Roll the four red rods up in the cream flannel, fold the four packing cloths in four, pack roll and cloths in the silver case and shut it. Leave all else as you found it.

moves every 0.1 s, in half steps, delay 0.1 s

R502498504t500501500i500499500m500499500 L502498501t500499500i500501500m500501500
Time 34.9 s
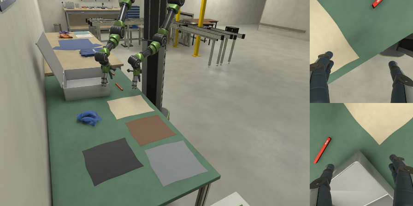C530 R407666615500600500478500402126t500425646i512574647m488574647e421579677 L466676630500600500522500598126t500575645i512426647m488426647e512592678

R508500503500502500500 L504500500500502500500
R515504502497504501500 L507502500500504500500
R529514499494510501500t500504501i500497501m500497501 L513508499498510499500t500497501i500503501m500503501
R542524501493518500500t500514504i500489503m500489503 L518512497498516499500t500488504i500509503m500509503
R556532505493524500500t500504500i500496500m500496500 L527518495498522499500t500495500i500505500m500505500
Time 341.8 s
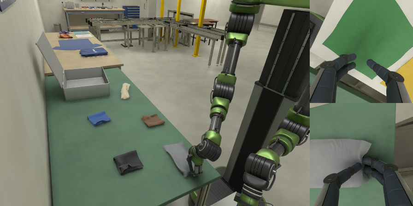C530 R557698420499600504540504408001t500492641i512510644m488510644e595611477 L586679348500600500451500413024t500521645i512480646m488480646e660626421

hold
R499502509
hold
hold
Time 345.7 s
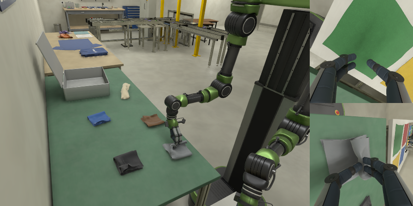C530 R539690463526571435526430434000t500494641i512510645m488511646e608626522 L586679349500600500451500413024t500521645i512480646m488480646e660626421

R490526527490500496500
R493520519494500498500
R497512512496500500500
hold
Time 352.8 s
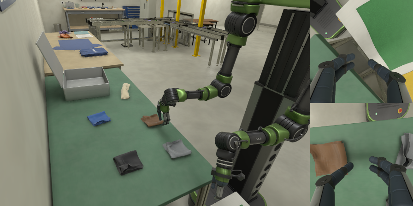C530 R519682505500600502547501412036t500473646i512526647m488526647e607626522 L572681384500600502481502402031t500525645i512476647m488476647e658626425

R484504525502502501500 L456506619503470499500i500499500m500499500
R484504525 L455506620503468499500t500501500i500499500m500498500
R484504525 L455506620503468499500t500501500i500499500m500499500
R486506526502500501500t500499500i500501500m500501500 L454506618503468502500t500501500i500498500m500499500
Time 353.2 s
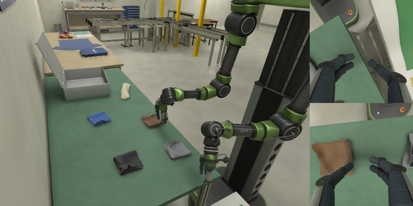C530 R516683509500600502547502412036t500473646i512526647m488526647e606626522 L564682404500600503499503400034t500526645i512475647m488475647e650625427

R487506525 L457508617503470502500t500501500m500499500
R487506525 L459508614504470500500t500501500
R488506523502500501500 L460508609503472499500t500501500i500499500m500499500
R488508523m500501500 L460508605503472499500t500501500i500499500m500499500
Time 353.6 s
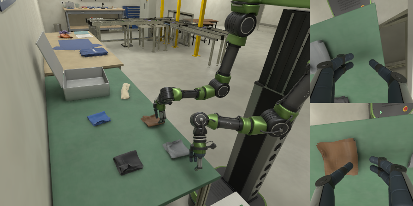C530 R513684513499600503547503412038t500472646i512527647m488527647e604626522 L556683423499600505516505401036t500527645i512474647m488474647e640622430

R487508520 L463508597503474499500t500501500m500499500
R488508519501502503500 L467510590503476502500t500501500i500499500m500499500
R490508515 L470510581503478502500t500501500m500499500
R493508515 L476510572502482501500
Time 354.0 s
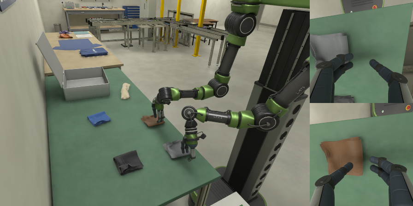C530 R511686517498600503546504411038t500472646i512527647m488528647e603625522 L550685438498600505531506405038t500528645i512473647m488473647e630618435

R494508513502500501500 L478510562502484501500
R496508510 L482510550503486499500t500501500i500499500m500499500
R496508507 L489510536
R498510503 L494512525502494501500
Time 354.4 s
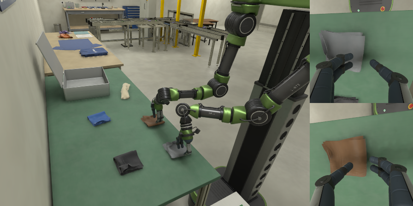C530 R509687519498600504546504411038t500472646i512527647m488528647e602625522 L546687448498600506538506408040t500529645i512472647m488472647e623614439

R501514503 L497516512
R503516499 L500518504
R503514499 L502514501
R503506499
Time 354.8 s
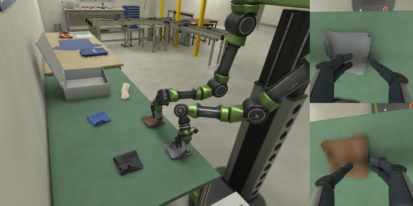C530 R509690519498600504546504411038t500472646i512527647m488528647e602625522 L546690449497600506540507408040t500529645i512472647m488472647e622614440

hold
hold
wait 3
L505500496
hold
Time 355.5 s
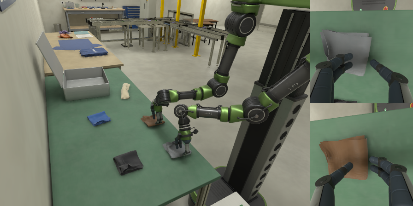C530 R509690519498600504546504411038t500472646i512527647m488528647e602625522 L546691449497600506539507408040t500529645i512472647m488472647e622614440

hold
hold
hold
R503512499 L501510498
R503524499 L501524498
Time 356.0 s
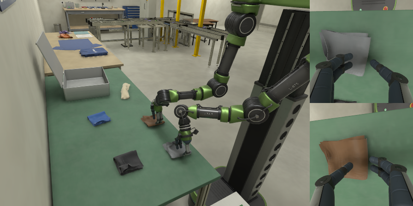C530 R509691519498600504546504411038t500472646i512527647m488528647e602625522 L546691449497600506539507408040t500529645i512472647m488472647e622614440

R503534499 L503532499
R501534498 L503534499
R503528499 L503528499
R503520499t500501500i500499500m500499500 L503522499t500499500i500501500m500501500
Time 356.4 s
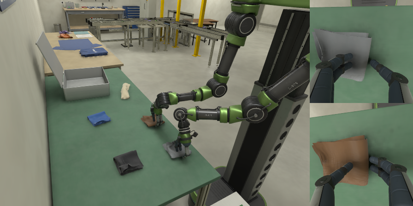C530 R509697519498600504546504411038t500472646i512527647m488528647e601625521 L546697449497600506539507408040t500529645i512472647m488472647e620612441

R502510501 L502512501t500495499i500504499m500504499
R501504503t500502500i500497500m500497500 Lt500490497i500508498m500508498
R500504504t500508498i500494499m500494499 L500506504t500484496i500513497m500513497
Rt500516495i500488497m500488497 Lt500480493i500516495m500516495
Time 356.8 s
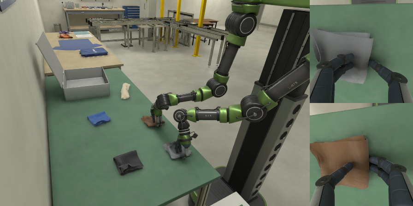C530 R509697519498600504546505411034t500474645i512525646m488526646e601625521 L546698449497600506539507408025t500521643i512478645m488478645e619612441

R500504504t500522492i500483495m500483495 L500502504t500484494i500514496m500514496
R500502504t500518493i500485495m500485495 L501502506t500488496i500511497m500511497
R500498504t500512496i500489497m500489497 Lt500495500i500505500m500506500
R500496504t500504500i500494499m500495499 L502500504t500499501i500502501m500502501
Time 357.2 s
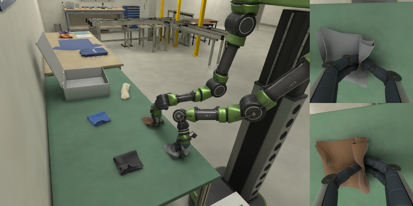C530 R509698520498600504546504411001t500493639i512511643m488512642e600625521 L545698450497600506540507408004t500510640i512489643m488489643e619611441

R500498504t500499502i500498501m500498501 L501500506t500499501m500501501
R500498504t500499503m500499501 Lt500499501i500501501m500500501
R500498504t500498502i500499501 L501500506t500500501i500500501m500499501
R500498504t500500501i500498500m500498500 L500500504t500498500i500501501m500501501
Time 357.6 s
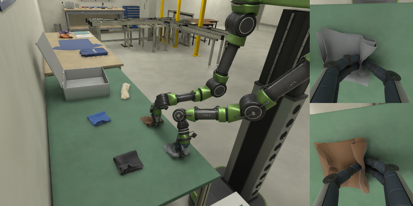C530 R508698521498600504546504411002t500492641i512511644m488512644e600625522 L545698451497600506540507408005t500512643i512489644m488490644e618611442

R500500504t500501500i500497499m500497499 L501502506t500492497i500505499m500505499
R500500504t500503500i500496499m500496499 L501502506t500490496i500507498m500507498
R500500504t500509496i500491497m500491497 L501502506t500486494i500510497m500509497
R500500504t500511495i500489496m500489496 L501502506t500486494m500509497
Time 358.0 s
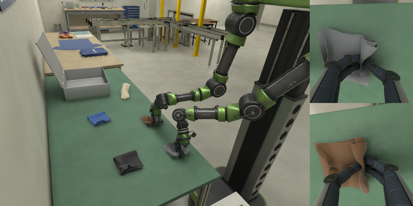C530 R508698522498600504546504411001t500493642i512511645m488511644e600625522 L545698451497600506540507408002t500510642i512491644m488492643e617610442

R500500504t500512494i500488495m500488495 L500502507m500509497
R498500506 Lt500486493i500510496
R498500506 L498502506i500511496m500509496
L500502504t500485493
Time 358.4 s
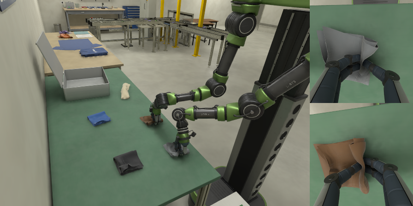C530 R507698523498600504546504411000t500493641i512510644m488511644e599625522 L544698452497600506539507408001t500510643i512491644m488493644e617610443

R501500503 L500502504
hold
hold
hold
hold
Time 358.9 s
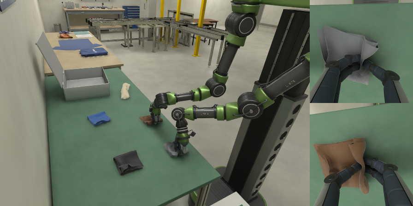C530 R507698523498600504546504411000t500493641i512510644m488511644e599625522 L544698453497600506539507408001t500510643i512491644m488493643e616609443

R502496501 L504498500
R501490503502500501500 L504494500502500501500
R501482503503500502500 L503486502505500503500
R501474503 L501478503507500504500
R501468503505500503500 L500470504507500507500
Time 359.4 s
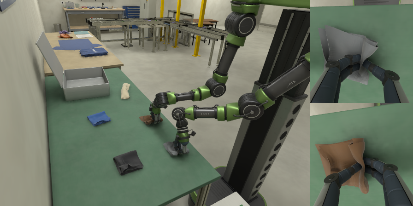C530 R507696524498600505546506411000t500493641i512509644m488511644e600625522 L544696454496600508539509409000t500509642i512491644m488492644e618611442

R500464504505500503500 L501466503509500508500
R498464506507500504500 L501464503509500508500
R498462506507500504500 L502462501509500508500
R497462505508500503500 L503462499509500508500
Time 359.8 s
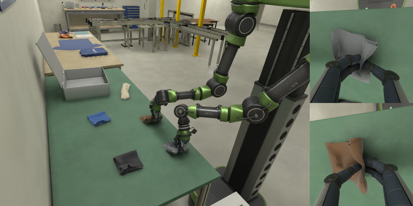C530 R506690525495600508546510412000t500493641i512509644m488511644e601625522 L543691454491599513539515409000t500509642i512491644m488492644e623614440

R495462504508502503500 L506462499510500511500
R493460503510502504500 L505458496511500512500
R490456501510502506500 L507456493512502515500
R488452500510502506500 L506452490514502516500
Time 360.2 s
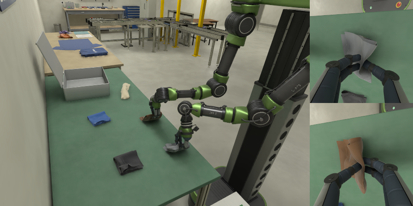C530 R505684525493599513545515412000t500493641i512509644m488511644e601625522 L543684454485597519537523410000t500509642i512491644m488492644e629617438

R486450500510502506500m500488496 L509452489514502516500
R484448499513502506500 L509452489514504516500m500510496
R482450498513504506500 L509452489514504516500
R481450497513504506500 L507452488515504517500
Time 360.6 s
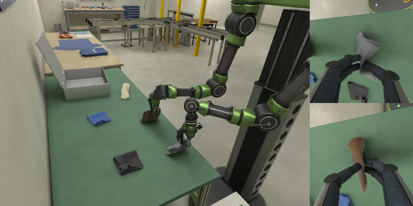C530 R502676526490597520543522413000t500493642i512509644m488510645e599625521 L544676452476593527533534412000t500509642i512491644m488492644e636621435

R481452497513504506500t500513494 L509454486515504517500
R482454498513502506500i500489496 L509456486514504516500
R485460498511502505500m500488495 L507460488512504515500
R487464499510502504500 L508464491510502514500
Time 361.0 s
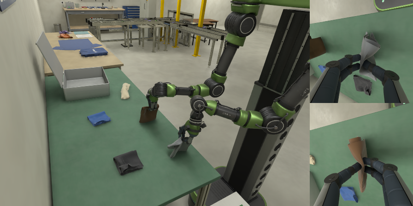C530 R498668525488595527541530414000t500492642i512509645m488510645e596624519 L545669451469588535528543414000t500509642i512491644m488492644e642623432

R488470497507502504500i500488495 L507470493509502513500
R491476499507502504500 L506478494506502509500
R494484498 L505484496
hold
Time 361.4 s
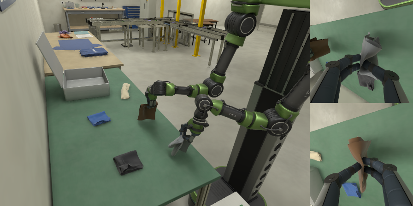C530 R496664525486594531539534415000t500492642i512509645m488510645e594624518 L546664450464585539524548416000t500509642i512491644m488492644e646624431

hold
hold
hold
hold
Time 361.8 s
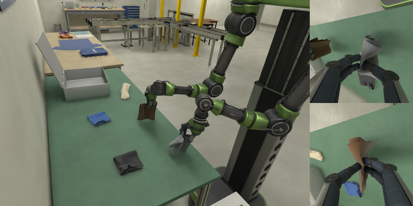C530 R496664525486594531539534415000t500492642i512509645m488510645e593624518 L546664450464585539524549416000t500509642i512491644m488492644e646624431

hold
hold
hold
hold
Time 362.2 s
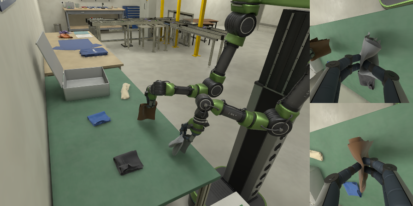C530 R496664525486594531539534415000t500492642i512509645m488510645e593624518 L546664450464585539524549416000t500509642i512491644m488492644e646624431

hold
hold
hold
hold
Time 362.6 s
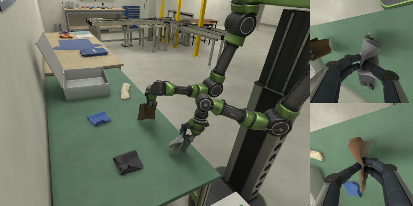C530 R496664525486594531539534415000t500492642i512509645m488510645e593624518 L546664450464585539524548416000t500509642i512491644m488492644e646624431

hold
hold
hold
hold
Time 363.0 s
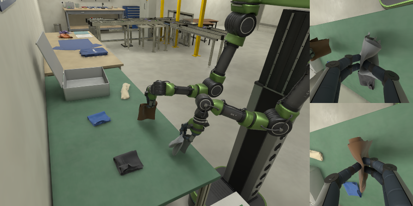C530 R496664525486594531539534415000t500492642i512509645m488510645e593624518 L546664450464585539524548416000t500509642i512491644m488492644e646624431

hold
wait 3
R496494502 L503496507501500503500
R489492507500502500500 L504494517502500504500
R477488514 L506490532503502507500
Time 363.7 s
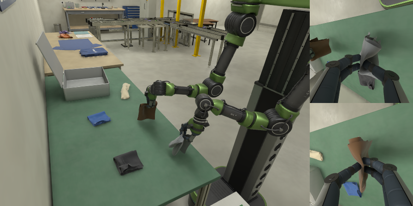C530 R495664525486594531539534415000t500492642i512509645m488510645e593623518 L546664450464585539524549416000t500509642i512491644m488492644e646624431

R468484517500504500500 L509486546504502509500
R458480521 L511482557504502509500
R453480522 L512482564505502510500
R452480524502502501500 L510480563505502510500
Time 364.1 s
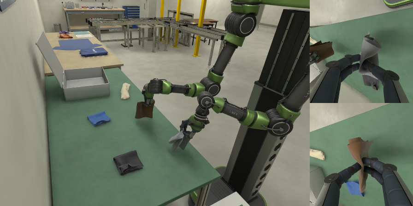C530 R490662528487594531538534414000t500492642i512509645m488510645e586622518 L547662458460582541521551417000t500509642i512491644m488492644e648624432

R455480523502504501500 L509482560505502510500
R465484518 L510486549504502509500
R475486513 L508490536
R487492506
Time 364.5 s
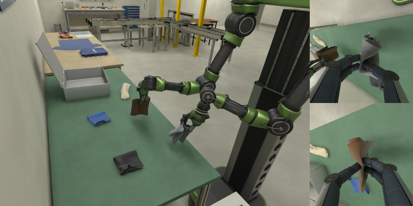C530 R482659532487594532536535413000t500492642i512509645m488510645e580619517 L548659467456579543517554418000t500509642i512491644m488492644e650624433

R494494501499500502500 L505496508
R500496500 L503496502502500501500
hold
hold
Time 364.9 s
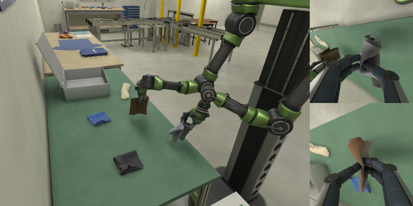C530 R481658533487594532536534413000t500492642i512509645m488510645e579619517 L548659469456578544516555418000t500509642i512491644m488492644e650624434

hold
hold
hold
hold
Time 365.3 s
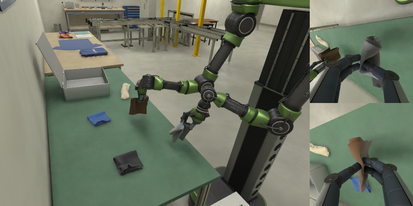C530 R481658533487594532536534413000t500492642i512509645m488510645e579619517 L548659469456578544516555418000t500509642i512491644m488492644e650624434

hold
hold
hold
hold
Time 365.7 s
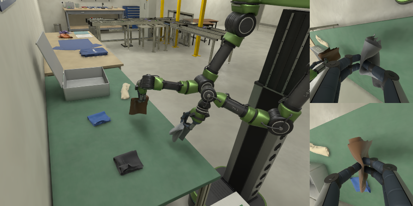C530 R481658533487594532536534413000t500492642i512509645m488510645e579619517 L548659469456578544516555418000t500509642i512491644m488492644e650624434

R503494499 L503496499
R503482499e497486498 L503486499e497486501
R503466499e497468498 L503468499e497468501
R503448499e497452498 L503450499e497452501
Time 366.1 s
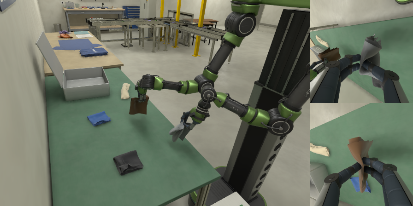C530 R481657533487594532536534413000t500492642i512509645m488510645e579617517 L548657469456578544516555418000t500509642i512491644m488492644e650623434

R503434499e497444498 L503436499e497446501
R504434498e496444500 L503434499e496444500
R503436499e496444500 L503436499e497444501
R503440499e497444498 L503440499e497444501
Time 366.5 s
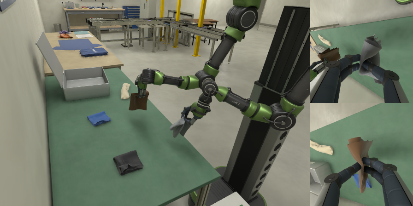C530 R481647533487594532536534413000t500492642i512509645m488510645e579608517 L548647469456578544516555418000t500509642i512491644m488492644e650614434

R503442499e498444499 L503444499e497444501
R503446499e498444499 L503446499e498444499
R504448500e498444499 L504448498e500444500
R504456500e498444499 L504456498e501444498
